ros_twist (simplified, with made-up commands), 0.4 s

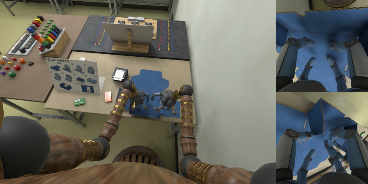R 548 -69 90, 1 54 -84, 38 78 50, 74, tips 0 -46 179, 47 0 179, 0 47 179, -48 0 179. L 546 46 26, -1 -36 -93, -71 66 -24, 63, tips 0 37 174, 45 0 178, 0 -45 178, -37 0 175. Base. Camera 98 11 1019, 49 8 -87, 16 -99 0

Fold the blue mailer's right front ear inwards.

right_twist: {linear: {x: -0.058, y: 0.078, z: -0.004}, angular: {x: 0.00, y: 0.00, z: 0.00}}
right_gripper: {position: 0.074}
right_thumb: {thumb_x: 0.000, thumb_y: -0.004, thumb_z: -0.001}
right_index: {index_x: 0.000, index_y: 0.000, index_z: 0.000}
right_middle: {middle_x: 0.000, middle_y: 0.000, middle_z: 0.000}
right_ring: {ring_x: 0.000, ring_y: 0.000, ring_z: 0.000}
left_twist: {linear: {x: 0.000, y: 0.000, z: 0.000}, angular: {x: 0.00, y: 0.00, z: 0.00}}
left_gripper: {position: 0.072}
left_thumb: {thumb_x: 0.000, thumb_y: 0.000, thumb_z: 0.000}
left_index: {index_x: 0.000, index_y: 0.000, index_z: 0.000}
left_middle: {middle_x: 0.000, middle_y: 0.000, middle_z: 0.000}
left_ring: {ring_x: 0.000, ring_y: 0.000, ring_z: 0.000}
cmd_vel: {linear: {x: 0.000, y: 0.000}, angular: {z: 0.000}}
